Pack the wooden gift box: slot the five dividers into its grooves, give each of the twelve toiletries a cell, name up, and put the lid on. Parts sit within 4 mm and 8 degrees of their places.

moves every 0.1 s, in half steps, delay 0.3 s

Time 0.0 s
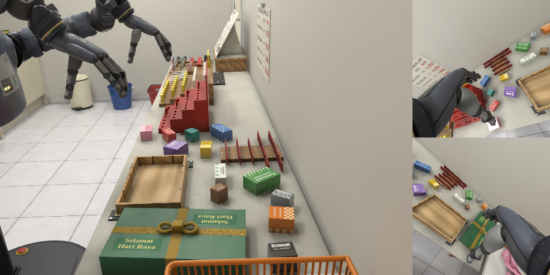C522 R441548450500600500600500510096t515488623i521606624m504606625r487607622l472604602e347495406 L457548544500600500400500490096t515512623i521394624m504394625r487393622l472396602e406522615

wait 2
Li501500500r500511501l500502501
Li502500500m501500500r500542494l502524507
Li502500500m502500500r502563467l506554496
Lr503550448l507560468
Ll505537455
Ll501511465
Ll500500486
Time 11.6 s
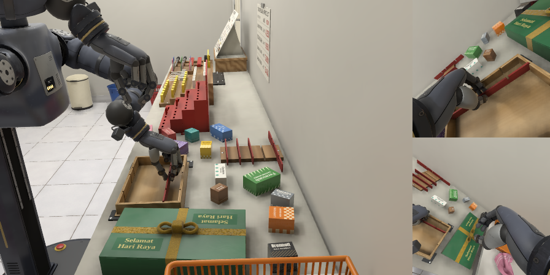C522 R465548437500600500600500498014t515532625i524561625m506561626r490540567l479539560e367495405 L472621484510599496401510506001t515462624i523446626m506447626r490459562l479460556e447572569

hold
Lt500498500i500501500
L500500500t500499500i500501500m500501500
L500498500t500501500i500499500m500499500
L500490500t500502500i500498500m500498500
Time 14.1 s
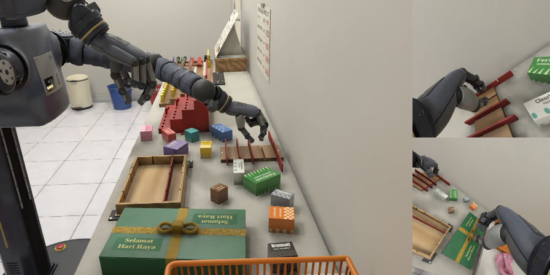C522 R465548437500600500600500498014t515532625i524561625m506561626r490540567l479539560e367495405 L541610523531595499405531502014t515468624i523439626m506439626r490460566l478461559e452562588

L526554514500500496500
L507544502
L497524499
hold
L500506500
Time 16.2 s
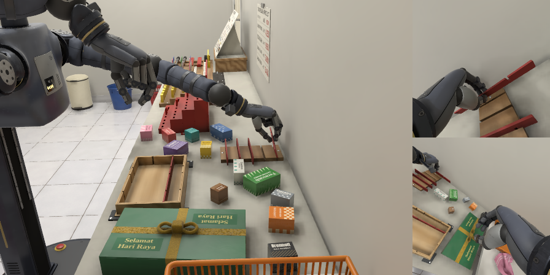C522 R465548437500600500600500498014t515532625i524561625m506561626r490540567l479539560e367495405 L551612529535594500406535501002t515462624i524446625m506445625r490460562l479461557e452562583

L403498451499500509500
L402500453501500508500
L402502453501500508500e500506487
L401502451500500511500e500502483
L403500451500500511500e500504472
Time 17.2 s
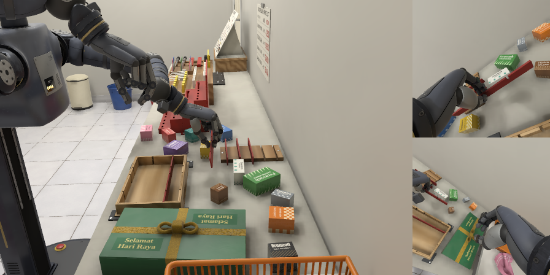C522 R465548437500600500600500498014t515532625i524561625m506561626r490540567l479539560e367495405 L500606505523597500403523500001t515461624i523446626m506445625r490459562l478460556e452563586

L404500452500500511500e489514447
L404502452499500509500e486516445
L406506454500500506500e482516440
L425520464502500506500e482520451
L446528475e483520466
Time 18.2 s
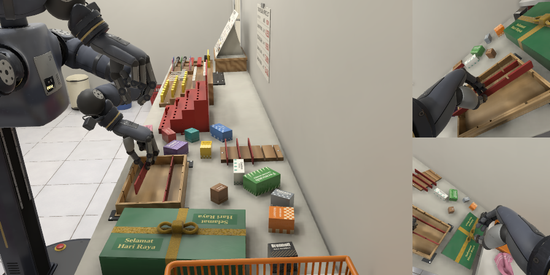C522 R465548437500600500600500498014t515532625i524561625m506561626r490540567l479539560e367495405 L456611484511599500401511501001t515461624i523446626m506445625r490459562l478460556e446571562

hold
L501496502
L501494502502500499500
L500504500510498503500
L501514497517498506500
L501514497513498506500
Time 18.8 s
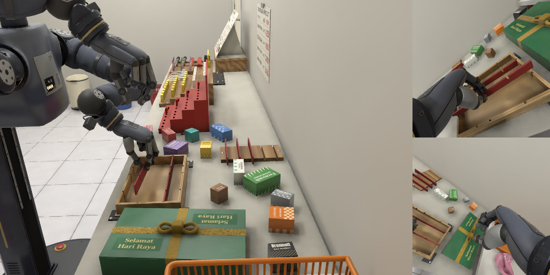C522 R465548437500600500600500498014t515532625i524561625m506561626r490540567l479539560e367495405 L456611484510599500401510501001t515461624i523446626m506445625r490459562l478460556e446571563

L500508500
hold
hold
L500500500
hold
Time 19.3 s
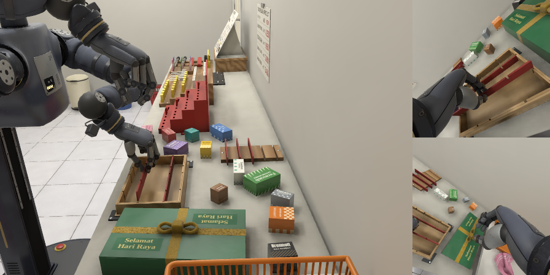C522 R465548436500600500600500498014t515532625i524561625m506561626r490540567l479539560e367495405 L456613484507599509400507500001t515461624i523446626m506445625r490459562l478460556e445570559

hold
L500502500
L500504500502500499500
L497504499
L497504499
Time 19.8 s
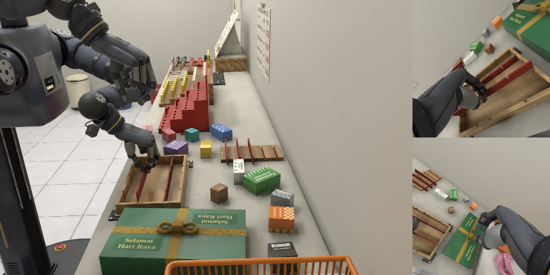C522 R465548437500600500600500498014t515532625i524561625m506561626r490540567l479539560e367495405 L456613484507599508400507500001t515461624i523446626m506445625r490459562l478460556e445571559

L500504500
L503502501
L503502501
L500504500
hold
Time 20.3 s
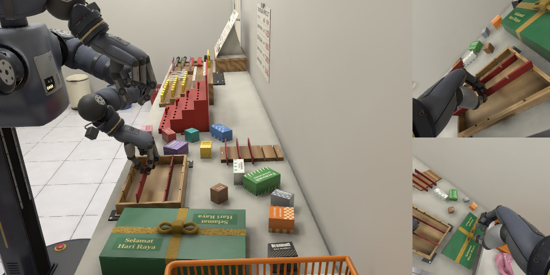C522 R465548437500600500600500498014t515532625i524561625m506561626r490540567l479539560e367495405 L456614484507599509400507500001t515461624i523446626m506445625r490459562l478460556e444571559

hold
hold
L498512501
L498522501
L500528500
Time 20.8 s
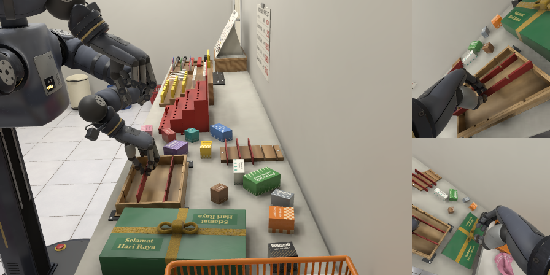C522 R465548437500600500600500498014t515532625i524561625m506561626r490540567l479539560e367495405 L456615484507599509400507500001t515461624i523446626m506445625r490459562l478460556e444571559

L500526500
L500518500
L500510500
L501506502
hold
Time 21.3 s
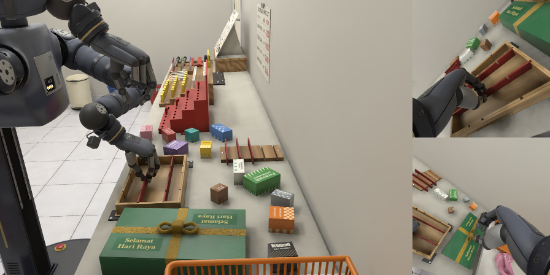C522 R465548437500600500600500498014t515532625i524561625m506561626r490540567l479539560e367495405 L456621484507599509400507500001t515461624i523446626m506445625r490459562l478460556e443574559

hold
hold
Re505522485
Re511544472
Re512552470 L500502500
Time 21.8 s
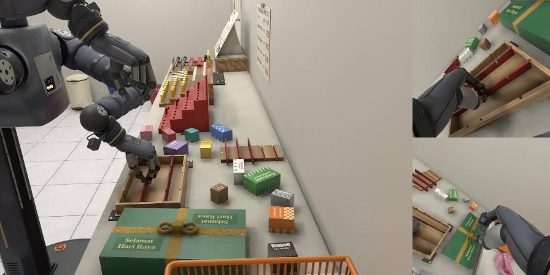C522 R465548437500600500600500498014t515532625i524561625m506561626r490540567l479539560e367495405 L456621484507599509400507500001t515461624i523446626m506445625r490459562l478460556e443575559

Re516552473
R496518501e510552475 Lt501498500i500501500m500501500
R485552501e499558475 Lt501500500i500499500m500501500
R477584500 L500498500t500502500i500498500m500498500
R474600499 L500496500t500503500i500497500m500497500
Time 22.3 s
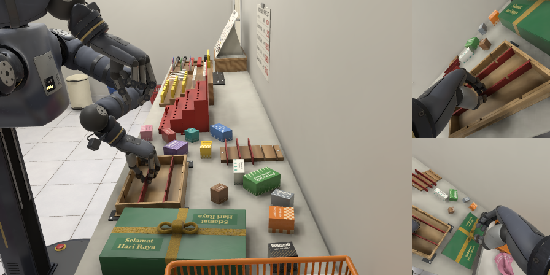C522 R465549437500600500600500497014t515532625i524561625m506561626r490540567l479539560e369505399 L456621484507599509400507500001t515461624i523446626m506445625r490459562l478460556e443575559

R475606503e488580479 L500478500t500504500i500496500m500496500e507484502
R476606511e486536492 L499446503t500508500i500491500m500492500r500500501l500500501e513470501
R485590523e504532494 L497438516498506501500t500515500i500484499m500484500r500500502l500500502
R503566537499500498500e537598491 L494460536498516501500t500521500i500478500m500478501
R518548544e555662493 L496482548498520501500t500525500i500475500m500475501r500500502l501500502
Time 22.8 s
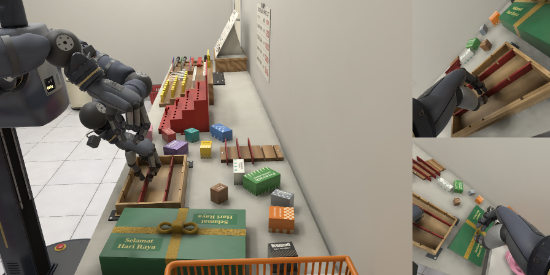C522 R459570437500600500600500497014t515532625i524561625m506561626r490540567l479539560e368525392 L456620484507599509400507500007t515465624i523443626m506442625r490459562l478460556e443573559

R527540550499500498500e569676513 L495490555501524502500t500522500i500479500m500479500r500500502
R543530571498500494500e601666542 L491494567501530502500
R552524589498500494500 L487498581499536503500r500501501l500501501
R557520598500500494500e612596567 L488500588497538503500
R559520597500498494500e603564571 L489500585497538503500
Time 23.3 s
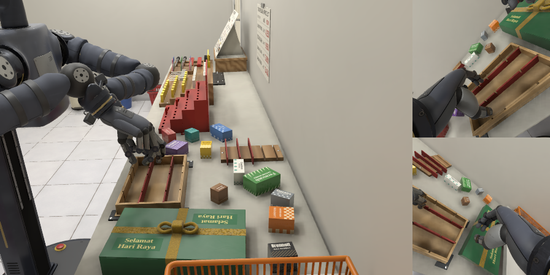C522 R461588446502600500600498498014t515532625i524561625m506561626r490540567l479539560e378554392 L455610493508599507401507514067t515494625i523411626m507411626r490459565l478460558e449569571

R558520594498498494500e593554574 L488502583500536504500
R555520593500500494500e585546580 L487500581501536504500
R555522593500500494500 L488500583500538504500
R555522593499500492500 L487500586500538504500
R555522593499500492500 L489500585499536503500
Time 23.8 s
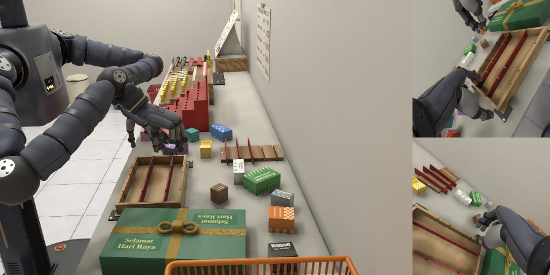C522 R478594473507600500600493498014t515532625i524561625m506561626r490540567l479539560e407580410 L451610517507600503413505549079t515500625i523406626m507406625r490460566l478461559e449565604

R557522592500500494500 L488500583499536503500e431456613
R557522592502500493500 L487500581500538504500e424452605
R557522592502498493500 L488500583500538504500e416454591
R557522590502498493500 L488500583501536504500
R557522590499500492500 L488500583501536504500
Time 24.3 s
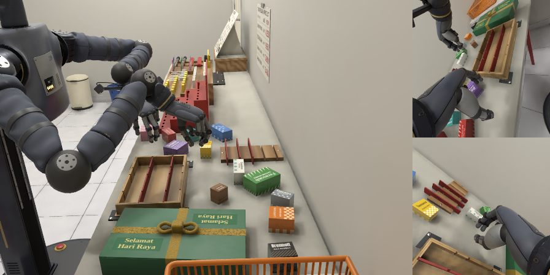C522 R494600499513599499599487498014t515532625i524561625m506561626r490540567l479539560e425588433 L448610540505600500436503576079t515500625i523406626m507406625r490460566l478461559e435557637

R556530588500500494500 L488500583501538504500
R551542581502500493500e521498573 L490500583501538504500
R541562566 L490502583501538504500
R529570543502500495500 L490508576501536504500
R515562518 L491516561501530502500
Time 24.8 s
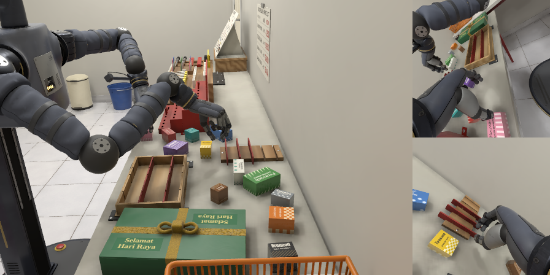C522 R510607523518598499598482499014t515532625i524561625m506561626r490540567l479539560e435588456 L444610563502600500466501594079t515500625i523406626m507406625r490460566l478461559e412546658

R505546502 L494518543501520502500
R501524497 L497512520501510502500
hold
hold
hold
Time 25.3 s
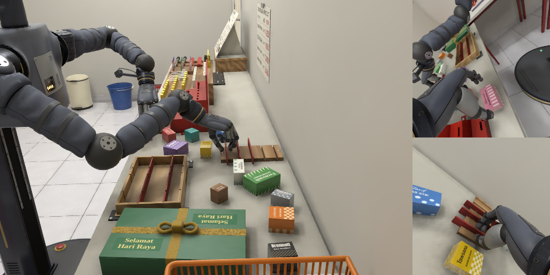C522 R515622532521598500598479499014t515532625i524561625m506561626r490540567l479539560e435591466 L442613579500600499490501600079t515500625i523406626m507406625r490460566l478461559e397545664

R500504496t500505500i500495500m500495500
hold
R500504496t500505500i500495500m500494500
Rt499505500i500494500m500494500
Rt499504500i500495500m500495500
R501496497t499502499i500499499m500498499r500500499
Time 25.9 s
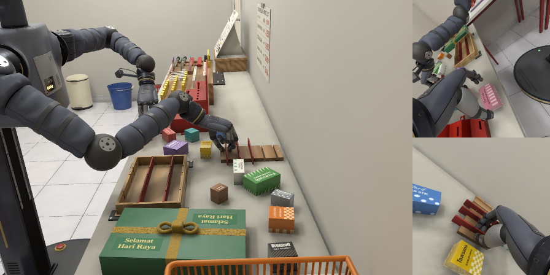C522 R515622531521598500598479499007t516536624i524558626m506557626r490540567l479539560e434592465 L442613579500600500491500600079t515500625i523406626m507406625r490460566l478461559e397545664

R498466494498498501500t500504498i499499499m500498498r500500498l500500498
R493432488500492500500r500500497
R478428470501480502500r500500497l500500497e507478444
R462448450499468503500t500503499e492482415
R455474442499462503500e477490404
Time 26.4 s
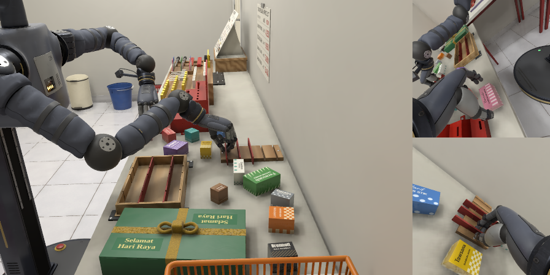C522 R515621531521598500598479499002t515538625i524554626m506554626r490540566l479539560e435591465 L442613579500600500491500600079t515500625i523406626m507406625r490460566l478461559e397545664

R454490440499460503500r500501499
R455500442500460504500
R455500442500460504500
R454500440500460504500
R454500440501460502500
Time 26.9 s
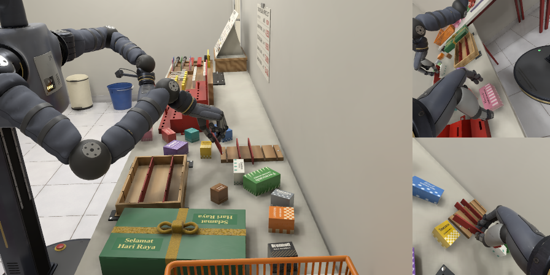C522 R505608518519598504594481527002t516538624i524555626m506554625r490540563l479539556e431587444 L442613579500600500491500600079t515500625i523406626m507406625r490460566l478461559e397545664

R457500441501460502500
R457502441500460504500
R455500442500462504500
R455500442499462503500
R455502442497460503500
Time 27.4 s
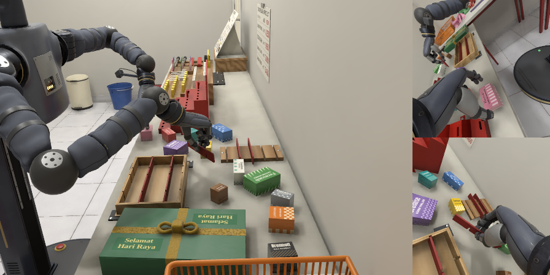C522 R493608503514599510579483559002t516538624i524555626m506554625r490541562l479539556e420582422 L442613579500600500491500600079t515500625i523406626m507406625r490460566l478461559e397545664

R457502441497460503500
R457500441499460503500
R457500441499460503500
R455500442499460503500
R455502442498460501500
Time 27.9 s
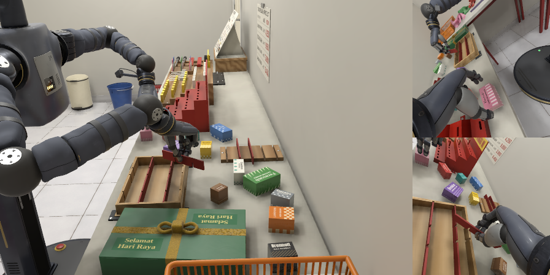C522 R481608488508599511553486584002t516538624i524555626m506554625r490541562l479539556e408574408 L442613579500600500491500600079t515500625i523406626m507406625r490460566l478461559e397545664

R457502441496462501500
R458506443497462503500
R463518452499468503500
R472526464498476501500
R484520480498486501500
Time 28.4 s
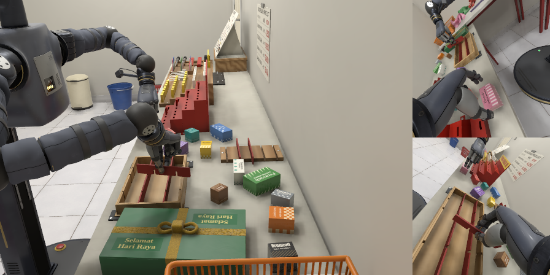C522 R469608472503599511519488597002t516538624i524555626m506554625r490541562l479539556e399569401 L442613579500600500491500600079t515500625i523406626m507406625r490460566l478461559e397545664

hold
R500502500
hold
R500500500499498503500
R499502503499492503500
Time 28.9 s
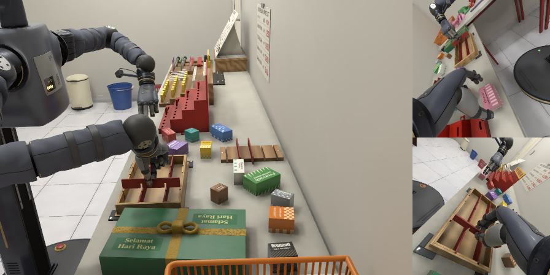C522 R462612464501599511501489599002t516538624i524555626m506554625r490541562l479539556e396568399 L442613579500600500491500600079t515500625i523406626m507406625r490460566l478461559e397545664

R499504503498488505500
R501506502
R500506500
R498504501500498500500
hold
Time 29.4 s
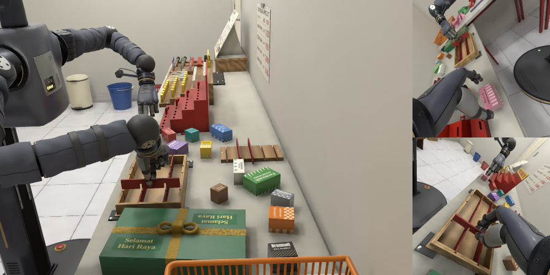C522 R462612465498600510496490599002t516538624i524555626m506554625r490541562l479539556e398569401 L442613579500600500491500600079t515500625i523406626m507406625r490460566l478461559e397545664

R500500500
hold
hold
R499504498
R499506498499502498500
hold
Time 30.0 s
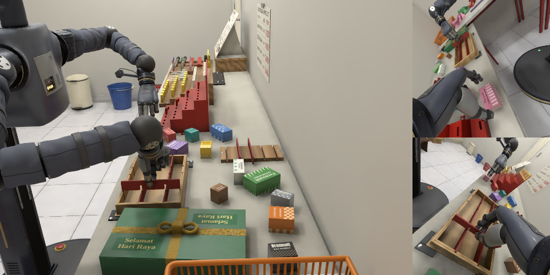C522 R462613465497600509494491599002t516538624i524555626m506554625r490541562l479539556e399570401 L442613579500600500491500600079t515500625i523406626m507406625r490460566l478461559e397545664

R502502499
R500502500
R499504503
R501504502
R500504500
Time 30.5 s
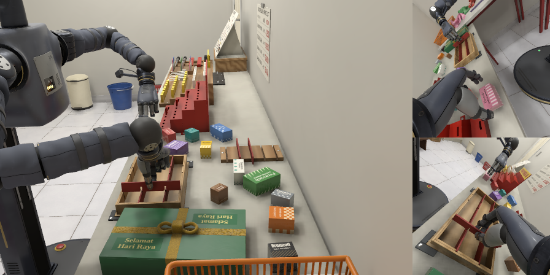C522 R462614464498600509495491599002t516538624i524555626m506554625r490541562l479539556e398570401 L442613579500600500491500600079t515500625i523406626m507406625r490460566l478461559e397545664

hold
Rt501504499m500499499r500500499l500501499
hold
hold
R500512500
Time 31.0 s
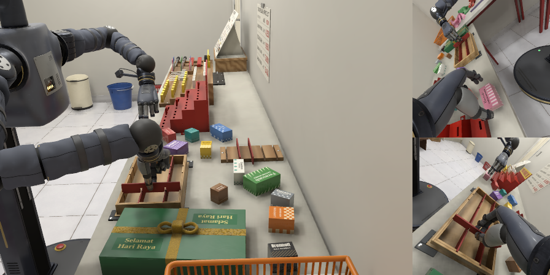C522 R462615465498600509495491599002t516538624i524555626m506554625r490541562l479539556e398570401 L442613579500600500491500600079t515500625i523406626m507406625r490460566l478461559e397545664

R500524500
R500528500
R500524500
R500518500
R500512500
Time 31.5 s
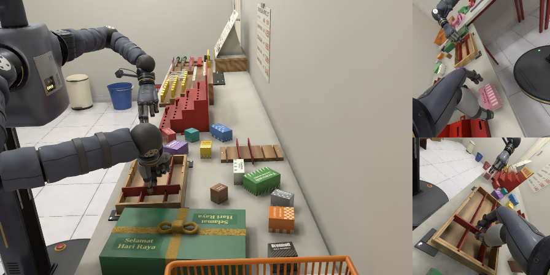C522 R462618464498600509495491599001t516538624i524555626m506554625r490541561l479540555e398571401 L442613579500600500491500600079t515500625i523406626m507406625r490460566l478461559e397545664

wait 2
Rt500503499m500499500
R500500500t500501500i500499500
R498498501t500499500i500501500m500501500
R500490500t500498500i500502500m500502500
R503462503500502500500t500497500i500504500m500504500e504482494
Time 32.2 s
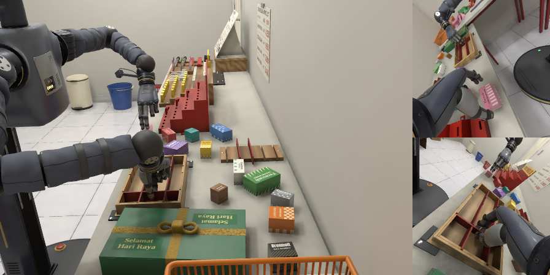C522 R462622464498600509495491599001t516538624i524555626m506554625r490541561l479540555e398572402 L442613579500600500491500600079t515500625i523406626m507406625r490460566l478461559e397545664

R508436510502506499500t500495500i500505500m500505500
R522444526502518499500t500496500m500505500r500500502l500500502
R539468543502530499500l500499503
R548488550502536499500t499499500
R549496552502536499500r500500502l500499502
